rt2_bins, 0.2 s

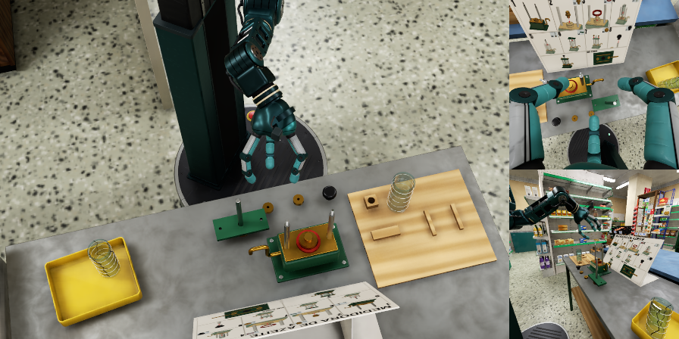R 272 -387 309, 22 -58 -79, -97 -5 -23, 84, tips 0 -52 152, 43 25 152, -43 25 152. Base. Camera 599 -1050 1668, -23 42 -88, 90 42 -4

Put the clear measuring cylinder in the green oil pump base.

0 158 152 126 142 136 139 104 128 129 128 127 128 127 129 128 127 128 128 128
